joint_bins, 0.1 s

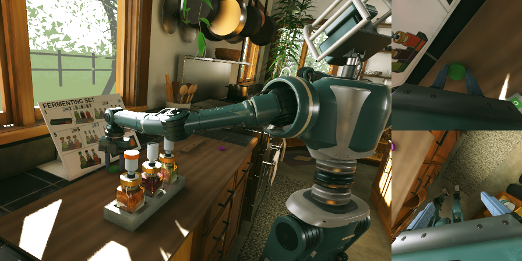R joints 103 55 -86 122 -75 99 -111, 364 -202 254, 0 0 -100, 0 -100 0, 110. L joints 52 61 -46 42 -109 84 -47, 451 633 29, 0 0 -100, -37 -93 0, 39. Torso joints 501. Base. Camera -475 766 476, 85 -44 -28, -42 -90 11

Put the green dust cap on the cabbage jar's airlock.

128 128 128 128 128 128 128 255 131 134 129 138 129 136 132 67 128 128 128 128
